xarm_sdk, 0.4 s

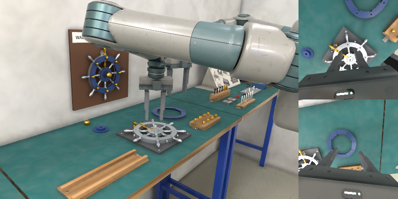R 624 -116 894, -1 0 -100, -24 -97 0, 87. L 549 135 843, 0 0 -100, -67 -74 0, 48. Base. Camera -37 809 1186, 65 -71 -29, -73 -68 4
right.set_servo_cartesian([624.0, -115.6, 894.3, 179.9, 0.5, -14.1])
right.set_gripper_position(576)
left.set_servo_cartesian([548.6, 135.2, 842.7, 179.9, 0.0, -42.2])
left.set_gripper_position(319)
base.move(0.0, 0.0, 0.0)

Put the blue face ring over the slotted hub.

right.set_servo_cartesian([632.7, -78.8, 814.1, 180.0, -0.1, -9.6])
left.set_servo_cartesian([550.7, 178.1, 906.9, 179.9, 0.1, -42.2])
base.move(-0.2, -0.1, 0.0)
